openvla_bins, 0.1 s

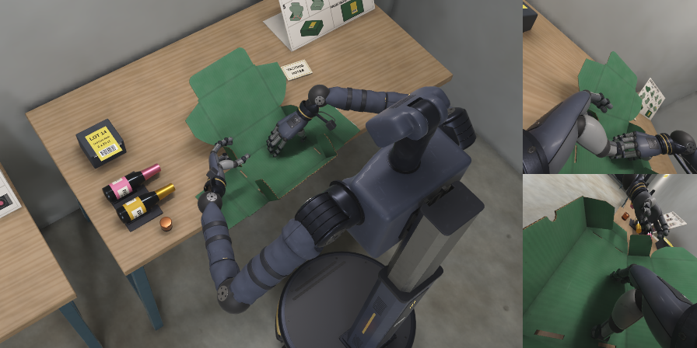R 93 -94 2055, -6 52 85, -85 42 -32, 96, tips 16 -11 122, 21 104 125, 4 107 125, -12 107 121, -28 103 103. L -75 -78 1897, 75 -48 46, 66 58 -47, 67, tips 15 -6 124, 23 -89 125, 6 -89 125, -10 -40 66, -22 -39 60. Base. Camera 2502, 4 -52 -86

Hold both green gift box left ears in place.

128 128 128 128 128 128 255 128 128 128 128 128 128 128 128 128 128 128 128 128 128 128 129 127 135 128 129 125 165 128 128 128 128 128 128 128 128 128 128 128 128 128 128 128 128 128 128
